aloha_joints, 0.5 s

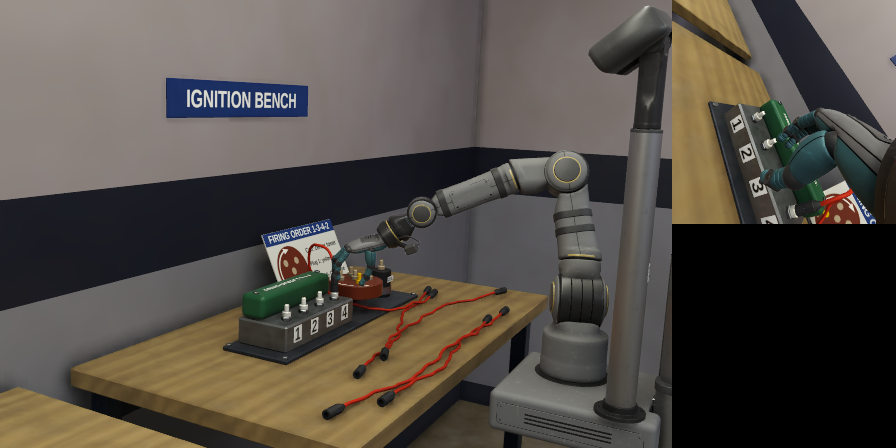R joints 71 18 85 114 -18 14 -13, 535 106 162, 29 1 -96, 82 51 26, 42, tips 13 12 105, 18 67 105, 3 67 105. Torso joints 525. Base. Camera -244 1555 556, 49 -86 -16, -87 -50 3
[1.232, 0.322, 1.491, 1.984, -0.315, 0.238, -0.221, 0.53, 0.013, 0.012, 0.105, 0.018, 0.067, 0.105, 0.003, 0.067, 0.105, 0.525, 0.000, 0.000, 0.000]

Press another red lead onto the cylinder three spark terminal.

[1.216, 0.318, 1.478, 1.983, -0.316, 0.235, -0.216, 0.53, 0.013, 0.012, 0.105, 0.018, 0.067, 0.105, 0.003, 0.067, 0.105, 0.525, -0.053, -0.076, 0.002]
